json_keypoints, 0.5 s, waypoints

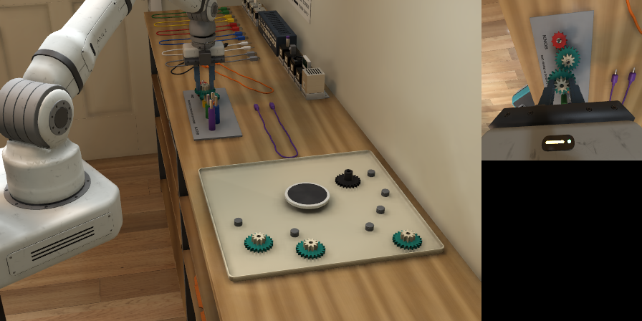R 683 319 75, 0 1 -100, 86 -51 0, 27. Base. Camera -367 -1116 837, 55 67 -49, 77 -64 -1
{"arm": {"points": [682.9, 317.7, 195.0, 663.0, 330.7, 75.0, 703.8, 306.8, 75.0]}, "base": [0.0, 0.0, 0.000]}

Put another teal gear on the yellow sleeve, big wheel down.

{"arm": {"points": [683.1, 317.7, 181.1, 666.7, 328.7, 61.1, 700.5, 308.8, 61.0]}}
